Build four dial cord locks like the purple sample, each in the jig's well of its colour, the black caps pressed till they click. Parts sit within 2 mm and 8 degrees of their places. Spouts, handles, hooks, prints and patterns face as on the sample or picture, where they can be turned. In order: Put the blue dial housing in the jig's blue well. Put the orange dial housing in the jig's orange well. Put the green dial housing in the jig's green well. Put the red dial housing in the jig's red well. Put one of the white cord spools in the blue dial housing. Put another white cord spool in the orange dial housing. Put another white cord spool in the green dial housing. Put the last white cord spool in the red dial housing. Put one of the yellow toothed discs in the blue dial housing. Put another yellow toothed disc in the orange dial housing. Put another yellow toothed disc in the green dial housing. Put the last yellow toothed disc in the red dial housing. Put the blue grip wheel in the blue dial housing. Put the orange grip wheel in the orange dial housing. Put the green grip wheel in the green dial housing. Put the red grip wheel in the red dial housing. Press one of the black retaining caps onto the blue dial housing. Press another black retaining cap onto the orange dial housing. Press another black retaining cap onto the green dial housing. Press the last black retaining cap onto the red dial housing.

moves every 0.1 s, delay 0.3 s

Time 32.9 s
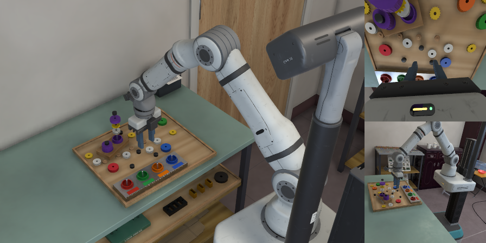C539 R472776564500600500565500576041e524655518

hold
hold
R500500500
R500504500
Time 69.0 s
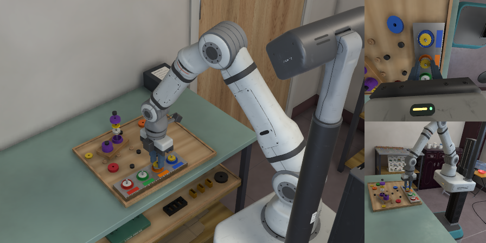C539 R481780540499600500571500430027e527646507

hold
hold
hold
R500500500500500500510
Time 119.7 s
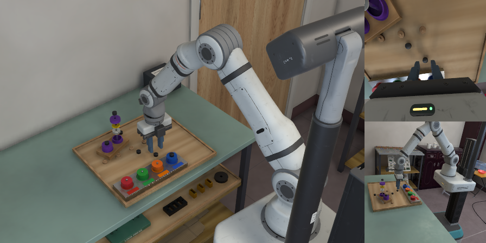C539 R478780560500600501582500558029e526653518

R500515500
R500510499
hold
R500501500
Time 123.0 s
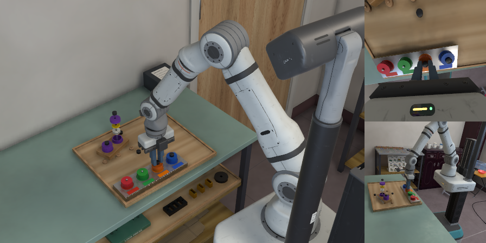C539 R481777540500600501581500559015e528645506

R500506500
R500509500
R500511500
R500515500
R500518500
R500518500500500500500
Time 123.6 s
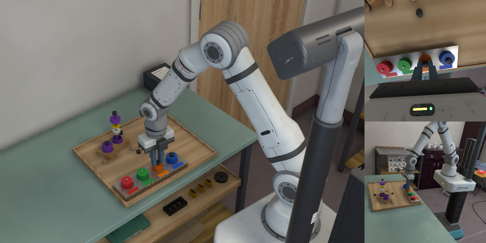C539 R481777540499600501581500559015e528645506

hold
R501514500
R501510500
R500507500
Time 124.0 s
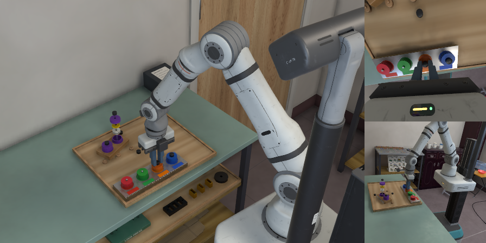C539 R481777540499600501581500559015e528645506

R500504500
hold
hold
R500500500
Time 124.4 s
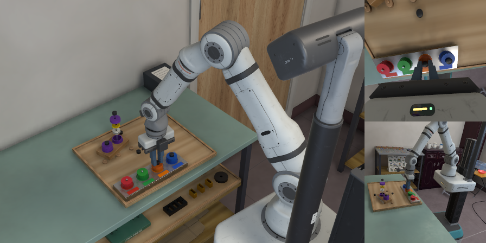C539 R481777540499600501581500559015e528645506

R500498500
R500497500
hold
hold
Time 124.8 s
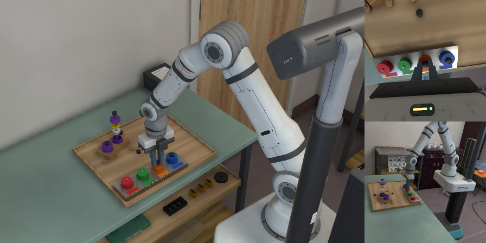C539 R481777540499600501581500559015e529645506

hold
R501502500
R501503500500500500511
R500502500
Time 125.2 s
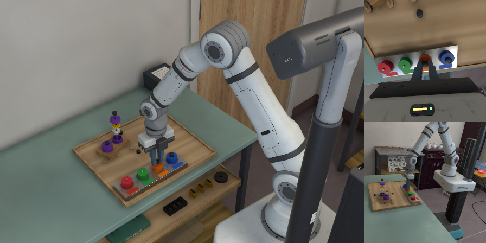C539 R481776540499600501581500559015e529644506

hold
hold
R499499501
R495493506
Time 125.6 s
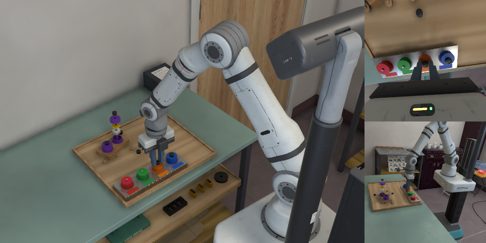C539 R481777540499600501581500559026e528645506

R490488514
R480490527
R472497538500500500503
R468504542
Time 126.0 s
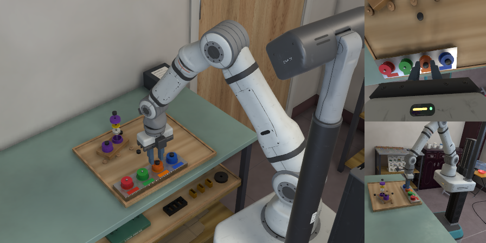C539 R479774543499600501581500559026e529645507

R470510540
R479515528
R489518515
R496512505
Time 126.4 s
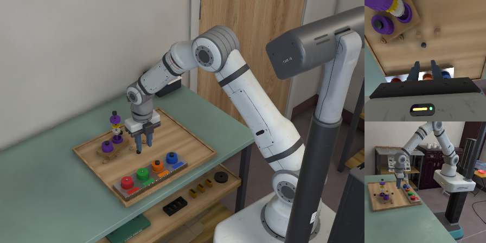C539 R466775560500600501581500559029e522655516

hold
hold
hold
R500509500500501500500
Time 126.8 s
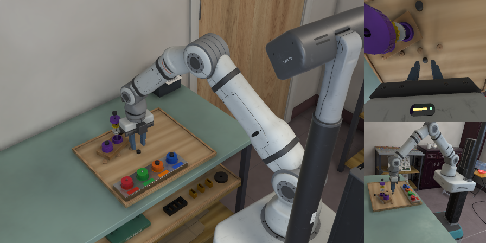C539 R463780564499600501581500559029e519661519

R500517500
R500516500
R500509500
R501504500
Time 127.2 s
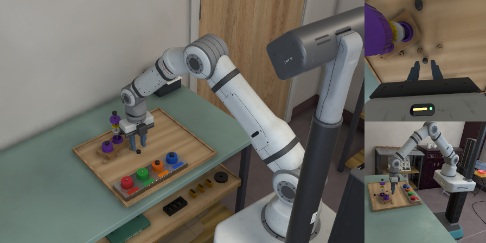C539 R463784564500600501582500558029e517663520

R500501500
hold
R500499499500500500471
hold
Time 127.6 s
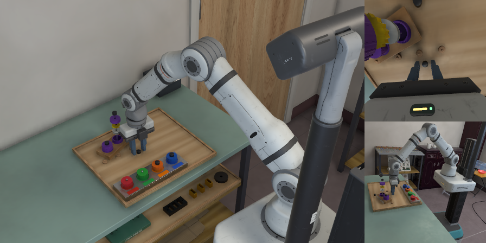C539 R463787564499600501582500558029e517664521

R500500500
hold
hold
hold
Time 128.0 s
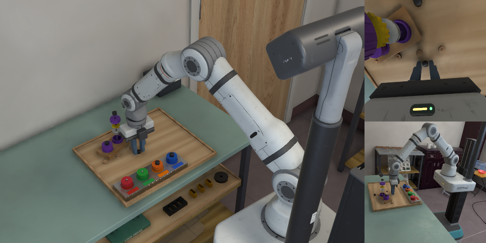C539 R463786563499600501582500558016e517664520

R500498500
R501490499
R501480496500502500500
R503474483500507500500
R506474468500511500500
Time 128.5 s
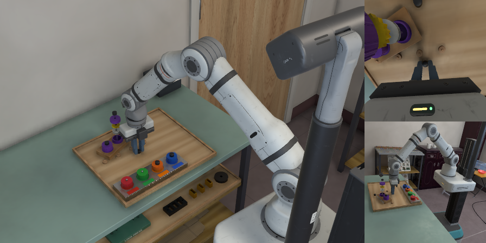C539 R463785563499600501582500558015e517663520

R508481458500512500500
R509490454500513500500
R508497453499513500500
R508499455499512500500
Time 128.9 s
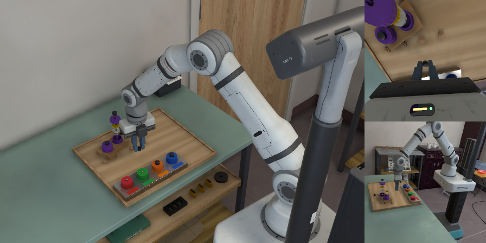C539 R465775551499600501589500546015e522652511

R507500465499509500500
R505500476500506500500
R502500488500504500500
R500500496
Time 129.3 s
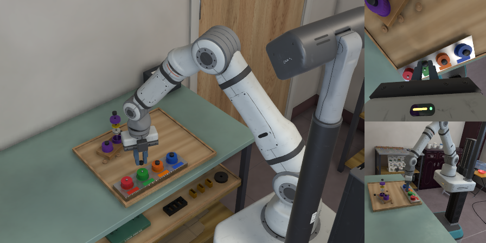C539 R469774533499600501595501530015e524646502

hold
hold
hold
hold
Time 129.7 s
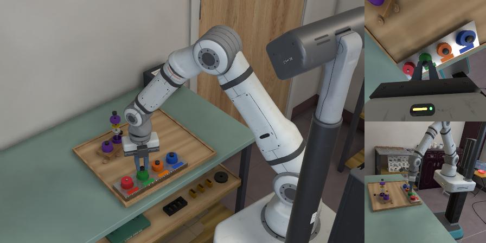C539 R469774530499600501596501526015e524645500

R500501500
R500503500
R500504499
R500504500
R501504500
R501504500
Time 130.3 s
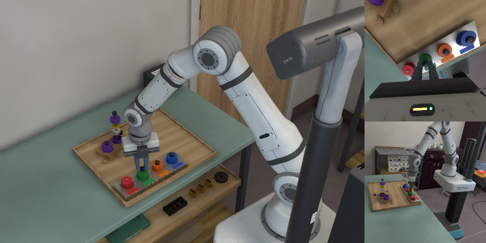C539 R469775530499600501596501526015e523646500

hold
hold
R500503500
R500506500
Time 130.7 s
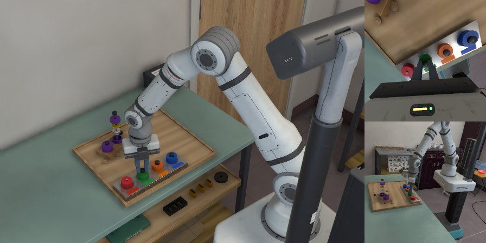C539 R469776530499600501596501526015e523646501

R500509500
R500511500
R500515500
R500518500
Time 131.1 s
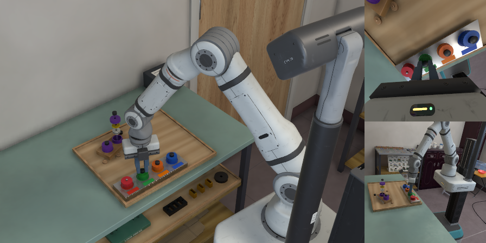C539 R469777530499600501596501526015e522647501

hold
hold
R501514500
R501510500
